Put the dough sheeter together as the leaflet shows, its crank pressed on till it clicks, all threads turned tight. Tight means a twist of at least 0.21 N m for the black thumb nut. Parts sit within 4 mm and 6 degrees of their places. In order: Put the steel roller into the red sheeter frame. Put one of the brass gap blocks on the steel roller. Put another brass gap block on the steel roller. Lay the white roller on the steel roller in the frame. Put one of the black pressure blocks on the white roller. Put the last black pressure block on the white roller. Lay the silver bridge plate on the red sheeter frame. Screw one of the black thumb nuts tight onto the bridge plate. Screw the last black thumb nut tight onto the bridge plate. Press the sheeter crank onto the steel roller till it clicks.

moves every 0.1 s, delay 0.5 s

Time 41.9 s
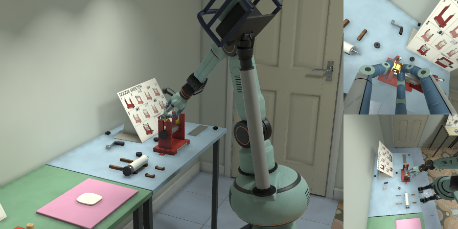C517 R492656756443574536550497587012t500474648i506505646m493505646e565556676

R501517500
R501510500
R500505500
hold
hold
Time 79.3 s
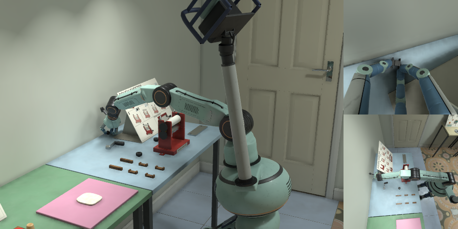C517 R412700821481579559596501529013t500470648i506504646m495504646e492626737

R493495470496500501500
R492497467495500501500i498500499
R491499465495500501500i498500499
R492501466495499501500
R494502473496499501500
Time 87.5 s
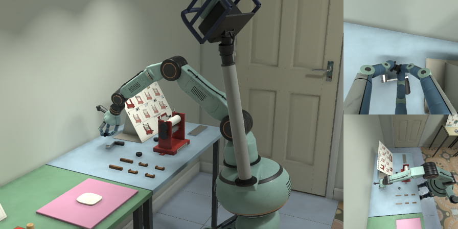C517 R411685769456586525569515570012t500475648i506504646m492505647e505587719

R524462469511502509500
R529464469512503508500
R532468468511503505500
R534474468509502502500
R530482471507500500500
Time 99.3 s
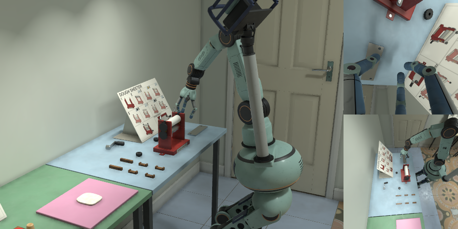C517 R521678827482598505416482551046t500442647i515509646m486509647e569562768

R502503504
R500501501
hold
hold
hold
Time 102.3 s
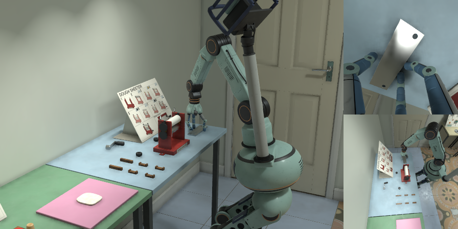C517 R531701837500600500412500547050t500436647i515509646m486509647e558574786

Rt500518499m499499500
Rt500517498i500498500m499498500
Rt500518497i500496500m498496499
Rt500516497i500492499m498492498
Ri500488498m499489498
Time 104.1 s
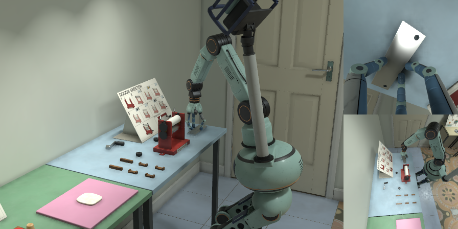C517 R531698837500600500412500547037t500458648i515511647m485511647e560572784

R490449471
R489449469
R489452467
R488455465
R486462460
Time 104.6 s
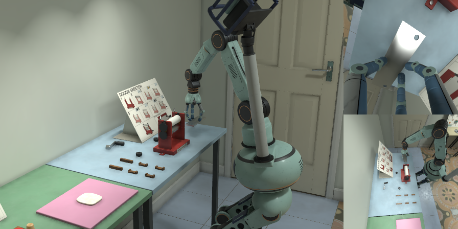C517 R528679829499600500412499547037t500458648i515511647m485511647e567563769

R484470455
R483481452499500499500
R482488448
R482495446
R482499446
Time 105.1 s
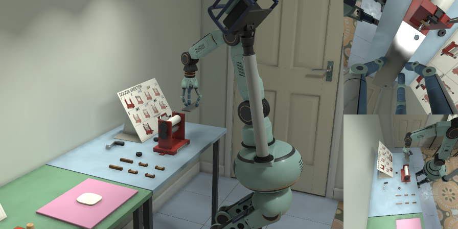C517 R521652808499600501412499547037t500458648i515511647m484511647e579556752

R485502452
R488504461
R491506473
R494506483
R497505492
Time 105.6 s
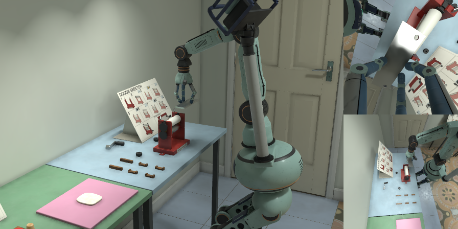C517 R512646780500600501412500547037t500458648i515511647m484511647e587555747

R500504498
R500502499
R500500500499500500500
hold
hold
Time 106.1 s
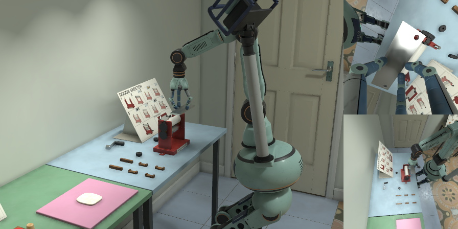C517 R508648767500600500412500547037t500458648i515511647m484511647e586555748

hold
R495500502
R489500504
R482500508499499499500
R475499511
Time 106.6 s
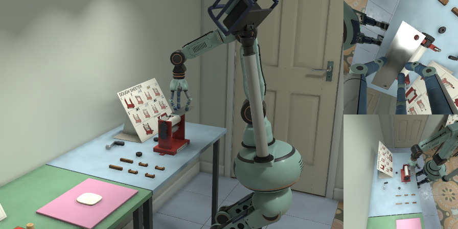C517 R508649766500600499412500547037t500458648i515511647m484511647e586555748

R472500513
R473501512
R480502509500500499500
R487503506
R495505503
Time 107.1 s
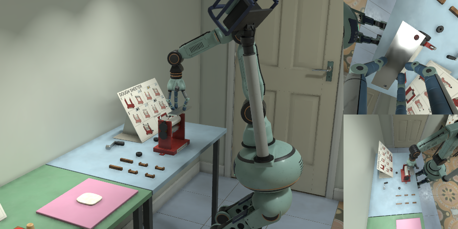C517 R502649769501600498412502547037t500458648i515511647m484511647e578556750

R499506501
R500506500
R500507500
R500509499
R500509500
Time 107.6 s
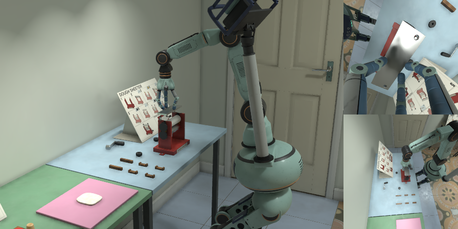C517 R491651774502600498412503547037t500458648i515511647m484511647e568559753

R500508500
R501507500
R501506500499500500500
R500505500
hold
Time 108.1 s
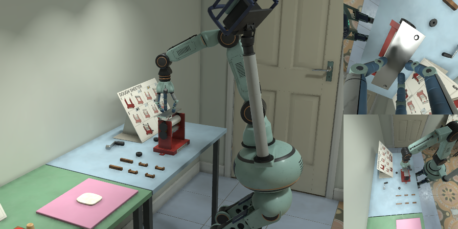C517 R491655774502600498412503547037t500458648i515511647m484511647e567560753

hold
Rt500479499i506503499m494503499
Rt500480499
Rt500480499i505504499m495504499
Rt500481497i507505500m493505500
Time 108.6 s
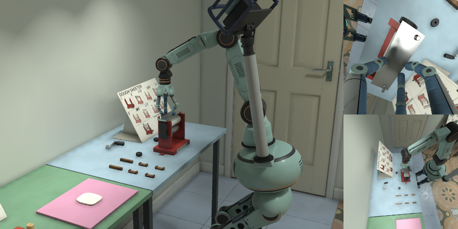C517 R491658774502600497412503547037t500458648i515510647m484510647e566560754

Rt500495499i508505501m491505501
Rt500502499i509504501m490505501
Rt500508500i509504500m492504500
Rt500506500m495502500
hold
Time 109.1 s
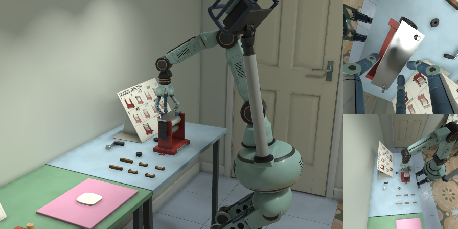C517 R491658774502600497412503547061t500435647i521513646m479514646e566560754

Rt500502500
hold
hold
R500499500
R500497500
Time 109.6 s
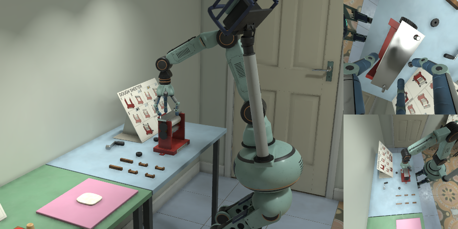C517 R491658774502600497412503547074t500440646i532519646m468519646e566560754

R499491499
R498486498500499500500
R493483494500495500500
R486481489500489501500
R479481482500481501500
R473483476500473501500
R467487470500464501500
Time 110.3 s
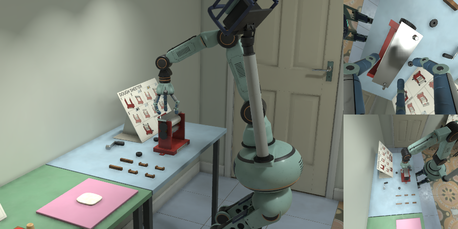C517 R490654773502600497411503546074t500440646i533519646m468519646e567560753

R464493467500458501500
R465502468500457501500
R467511469500459501500
R472523473500466501500
R476534477500472502500
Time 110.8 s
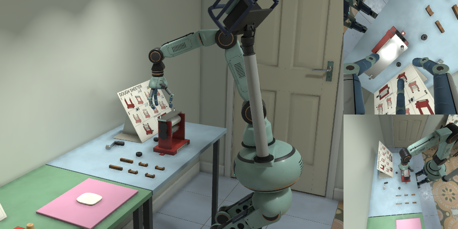C517 R478645762501600499400501505074t500440646i533519646m468519646e561562752

R482543483499481502500
R488549488499489501500
R492553492500494501500
R494554494500496501500
R496544496
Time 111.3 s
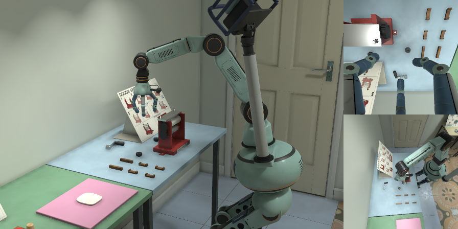C517 R461654747501600500421501439074t500440646i533519646m468519646e545570748

R498536497500499500500
R499525498
R500516499
hold
R500502500
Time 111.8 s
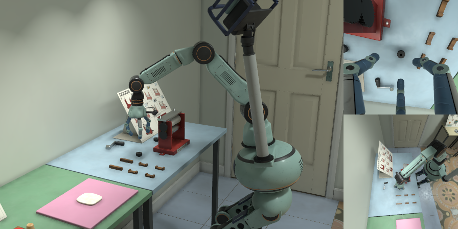C517 R457681742500600500429500429074t500440646i533519646m468519646e534579746

hold
hold
Rt500520500i495497500m504497500
Rt500519500
Rt500518500
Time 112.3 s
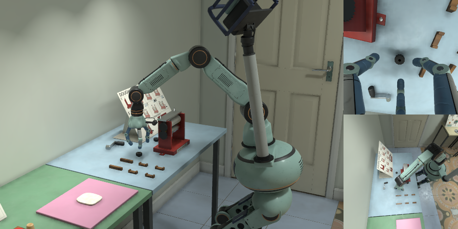C517 R456689741500600500429500429074t500440646i533519646m468519646e531582746

Rt500514500
hold
Rt500506500
hold
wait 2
R500505501t500503499i498498499m503499499
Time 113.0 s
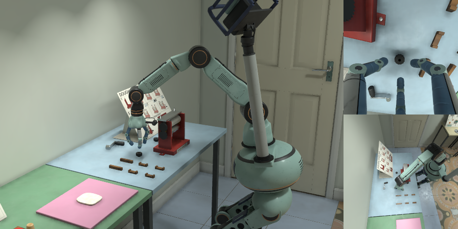C517 R456689741500600500429500429051t500464647i528516646m472516646e531582746

R501511502t500508498i492495498m508496498
R501518502t500503499i497498499m503499499
R500522501t500498501i501501501m499501501
R500522501
R500517500
R501510500
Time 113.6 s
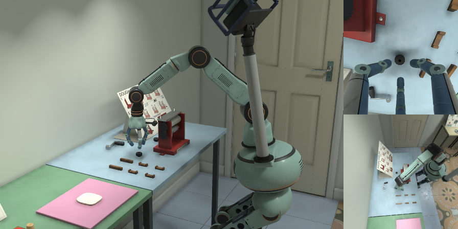C517 R456691742500600500429500429043t500471646i525515646m474515645e530583746

R501506500
hold
hold
hold
Rt500505500i496498500m504498500
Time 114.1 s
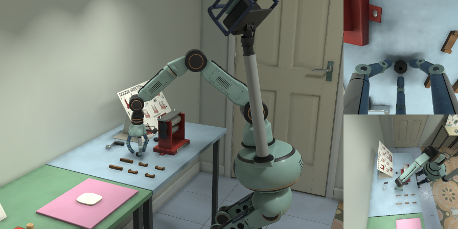C517 R456701742500600500429500429045t500469647i526515646m474515646e527587746

hold
Rt500506500i496497500m504498500
Rt500505500i496497500m504498500
Rt500505500i496497500m504498500
Rt500505500i496498500m504498500
Rt500505500i496498500m504497500
Rt500501500i499500500m504497500
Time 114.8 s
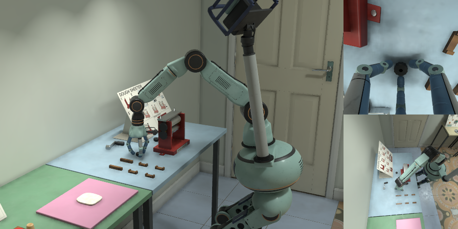C517 R457701742500600500429500429037t500474647i523513646m477514646e527587746

Rt500508497i490494496m509494496
Rt500516492i481489489m519489489
R500501500t500519490i477486486m522487486
hold
R500499500
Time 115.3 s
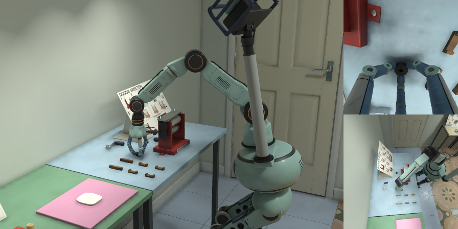C517 R457701742500600500429500429027t500479647i519511647m481511647e527587746

R500495500t500518491i477487486m522487487
R500489500t500519490i476486485m522487486
R501483500500499500500m523486486
R504474502500495500500m523486485
R506464504500491500500t500520490i475485484m524486485
R510456506500484500500t500520489m524486484
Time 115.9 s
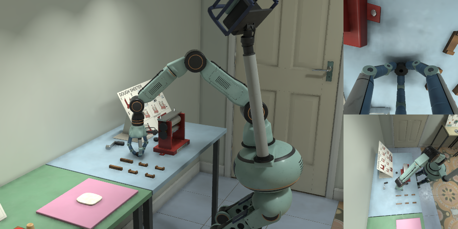C517 R457701742500600500429500429025t500481646i518510646m482511646e527587746

R513451507500476500500
R516449508500468499500
R517448509500461499500
R518449510499455499500
R518452509499452499500
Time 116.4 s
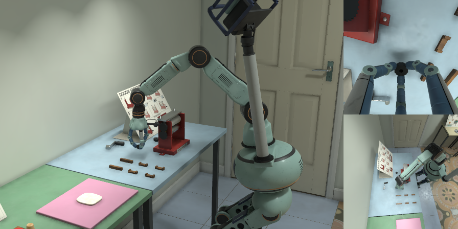C517 R459684744499600500441500420024t500481646i518510646m483511646e535578747

R518458509500451500500
R518467509500451500500
R519477510500452499500
R519487511500453499500
R518498510500459500500
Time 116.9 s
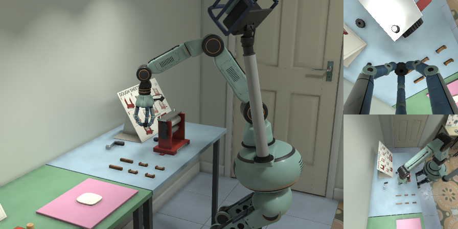C517 R469656749500600499513499401024t500481646i518510646m483511646e552566749

R517506508500466500500
R514510506500476500500
R509512504500485500500i474486483m523485485
R505510503500493500500
R502506501
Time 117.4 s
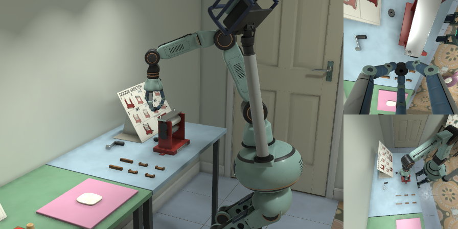C517 R478645754500600500580500440024t500481646i518510646m483511646e563561750

R500503500
R500502500500500500500
hold
hold
hold
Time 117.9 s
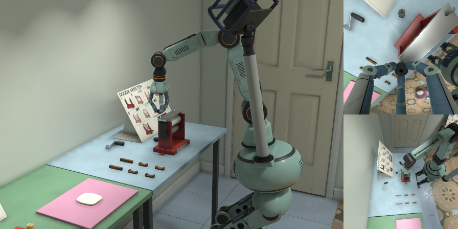C517 R484650756500600500595500469024t500481646i518510646m482511646e566560750

hold
R500501500500499500500
R500502500500498500500
R501503501500497500500
R501504501
R500505501500499500500
R500505500
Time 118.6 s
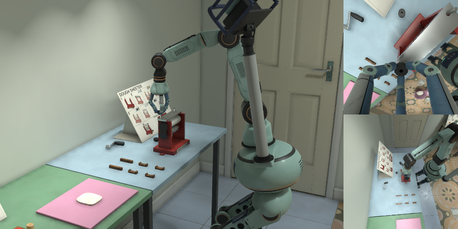C517 R484651756499600500595500470024t500481646i518510646m482511646e566560750

R500504500
R500503500
hold
hold
hold
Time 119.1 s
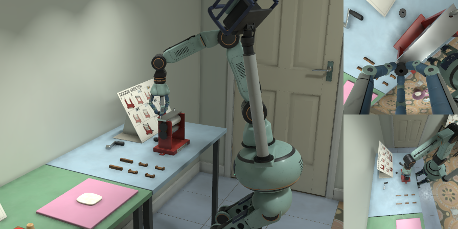C517 R484653757500600500596500473024t500481646i518510646m482511646e565560751

R500501500
R500503500
R500504500
R500503500500504500500
R500502500501523500500t500520490i476485484m525486484
R500502501501544500500
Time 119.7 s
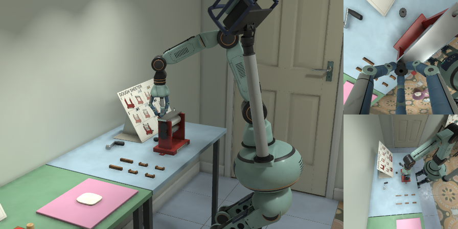C517 R484654757500600500596500473024t500481646i518510646m482511646e565560751

R501501501500553499500
R501501501500556499500
R501502501500556500500
R501501501500556500500
R501501501500556500500
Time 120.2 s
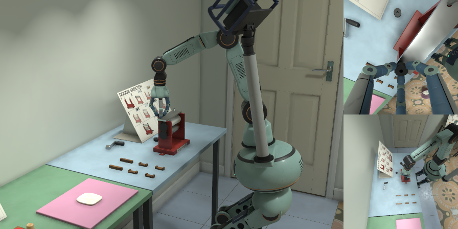C517 R484655757499600500582501443024t500481646i518510646m483511646e565560751

R501502500500556499500
R501501500500555499500
R501501500501556500500
R501502500501556500500
R501501500500555500500i474486484m523484485
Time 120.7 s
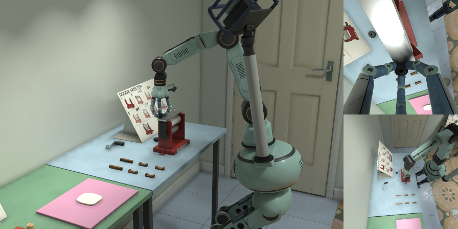C517 R484655757499600500492500400024t500481646i518510646m483512646e565560751

R501501500500555500500
R501502500500556500500
R500501500500554500500
R500501500500556499500
R500502500500556499500
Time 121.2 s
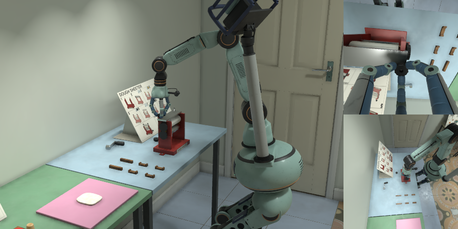C517 R484655757500600500410500457024t500481646i519510646m483512646e565560751

R500501500500555500500
R500501500501556500500
R500502500501555500500
R500501500501556500500
R500501500500555500500
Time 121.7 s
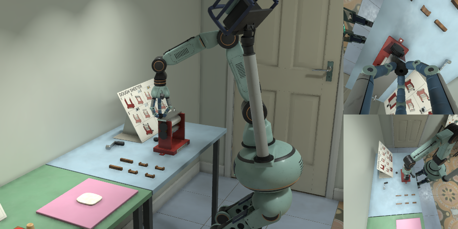C517 R484655756500600500417500556024t500481646i518510646m483511646e565560751

R500502500500556500500
R500501500500555500500
R500501500501555500500
R500502501501555499500
R500502501500556499500
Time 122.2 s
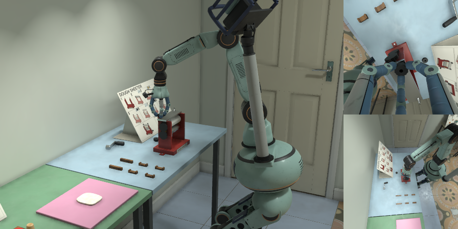C517 R484655756500600500508500600024t500481646i518510646m483511646e565560750

R500501501500552500500
R500501501500532500500
hold
hold
hold
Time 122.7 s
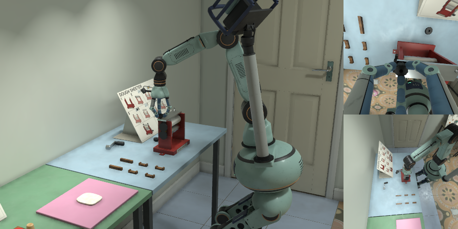C517 R484656756500600500590500543024t500481646i518510646m483511646e564560751

R501501500500497500500t500510495i486493493m513491493
R501501500500491500500t500501500i499500500m501500500
R501501501500471500500t500498500i502501500m498501500
R501501500500451500500t500497500i504502500m497503500
R501501500500442500500t500494500i505502500m496504500
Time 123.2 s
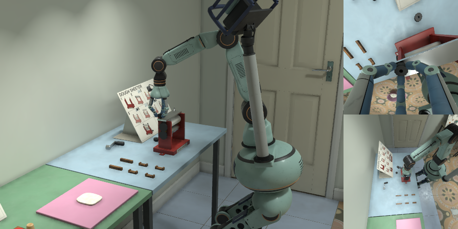C517 R484656756500600500599500517024t500481646i518510646m482511646e564560751

R500500500500439500500t500494499i506503500m496503500
R500500500500441500500t500496500i503502501
R500500500499442500500m499500500
R500500500499441500500
R500500500500442500500
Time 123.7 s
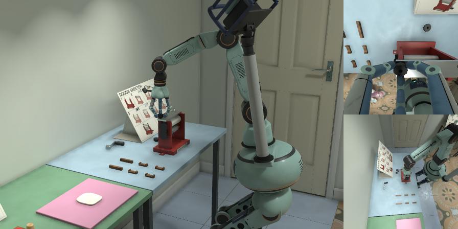C517 R484656756500600500570500572033t500476647i521512646m479513646e565560751

R500500500500440500500
R500500500499441500500
R500500500499442500500
R500500500500441500500
R500500500500441500500
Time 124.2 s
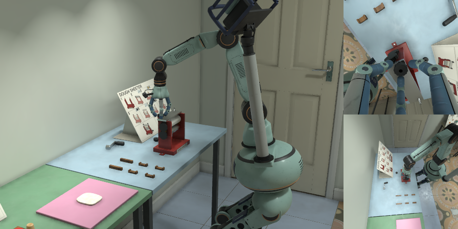C517 R484656756500600500466500594040t500472647i524514647m476514646e565560750

R500500500499440500500
R500500500499441500500
R500500500500442500500
R500500500500441500500
R500500500500441500500
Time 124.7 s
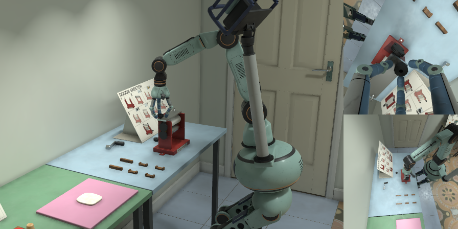C517 R484656756500600500400500500040t500472647i524514647m476514646e565560751

R500500500500441500500
R500500500499440500500
R500500500499441500500
R500500500500440500500
R500500500500442501500
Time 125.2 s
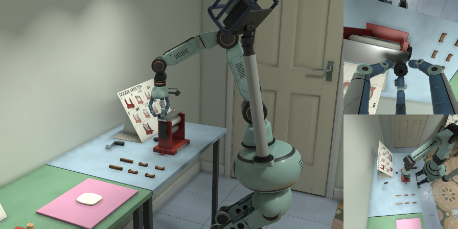C517 R484656756500600500455500410040t500472647i524514647m476514646e565560751

R500500500499441501500
R500500500500441500500
R500500500500446500500
R500500500500465500500
hold
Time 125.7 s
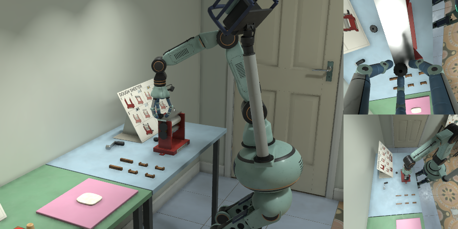C517 R484656756500600500552500415040t500472647i524514647m476514646e565560751

hold
hold
R500500500500503500500t500505500i495497500m503498501
R500500500500506500500
R500500500500509500500t500505500i495497500m504498500
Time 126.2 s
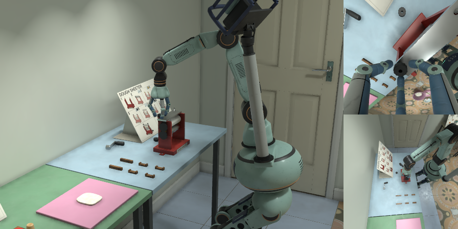C517 R484656756500600500596500473040t500472647i524514647m476514646e565560751

R500500500500512500500t500505500i495497500m505497500
R500500500500518500500t500501500i495497500m505497500
R500500500500526500500i499499500m502499500
R500500500500539500500t500509496i489494494m510494495
R500500500500550500500t500517492i479489487m519487488
